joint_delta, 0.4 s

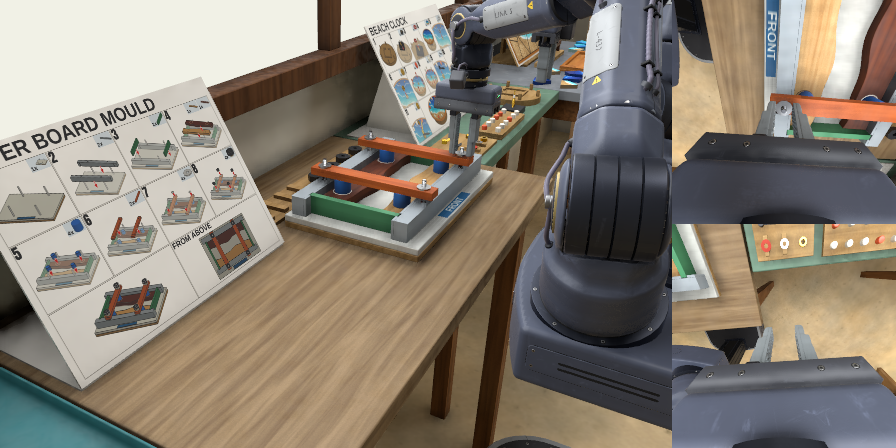R joints 41 0 1 100 -16 67 -35, 301 -484 193, 0 0 -100, 0 -100 0, 31. L joints -79 73 -50 68 35 73 123, 374 -216 101, 0 4 -100, 100 0 0, 23. Torso joints 450. Base. Camera 5 892 515, 45 -77 -45, -86 -50 0

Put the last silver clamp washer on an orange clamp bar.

L500501499498501502506515 B500500500
